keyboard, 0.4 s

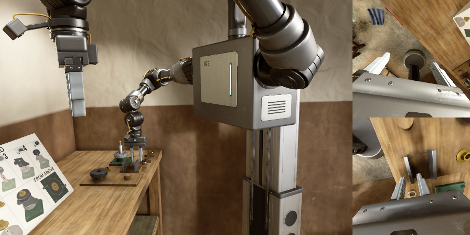R -218 419 1267, 0 100 1, -100 0 8, 30. L -190 51 477, 0 100 0, -42 0 91, 110. Base. Camera 489, -1 16 99, 100 4 0

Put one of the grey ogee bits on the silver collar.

R> d1 f16
